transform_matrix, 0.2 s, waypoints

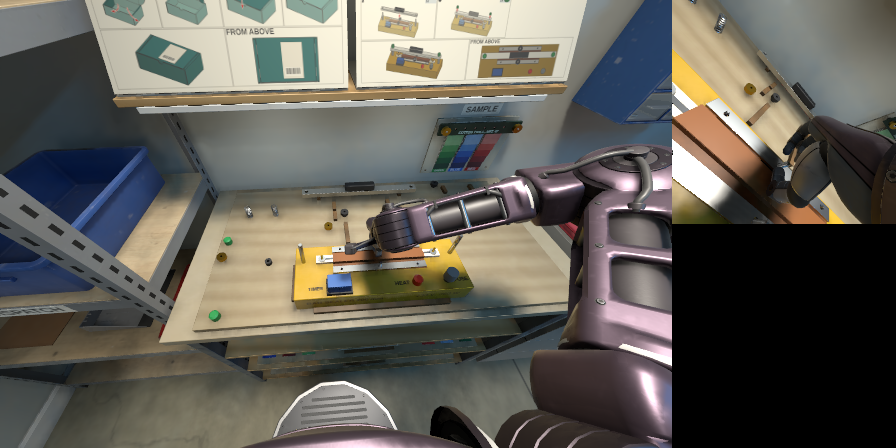R 450 -126 87, 0 -11 -99, 100 2 0, 11, tips 15 23 91, 14 55 92, 6 37 56, -8 35 49, -18 34 45. Base. Camera 129 -8 543, 66 -4 -75, -7 -100 0
matrix: -0.019 1.000 0.000 0.450 0.993 0.019 -0.115 -0.126 -0.115 -0.002 -0.993 0.087; gripper: 0.011; thumb: 0.015 0.023 0.091; index: 0.014 0.055 0.092; middle: 0.006 0.037 0.056; ring: -0.008 0.035 0.049; little: -0.018 0.034 0.045
base: 0.000 0.000 0.000

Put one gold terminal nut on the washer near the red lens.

matrix: -0.019 1.000 0.000 0.451 0.993 0.019 -0.115 -0.126 -0.115 -0.002 -0.993 0.087; index: 0.014 0.057 0.092; middle: 0.006 0.037 0.060; ring: -0.008 0.035 0.051; little: -0.018 0.034 0.047
